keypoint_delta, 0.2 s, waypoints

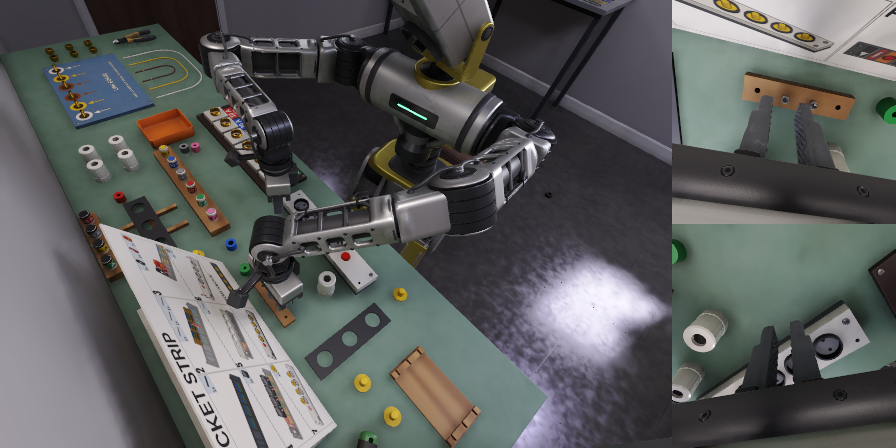R -81 599 512, 0 100 0, -21 0 98, 13. L -62 646 300, 0 100 -1, -63 1 77, 22. Base. Camera 696, 7 79 61, 100 -9 0

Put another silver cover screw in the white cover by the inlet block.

L499512500499500500499500500 B500500500
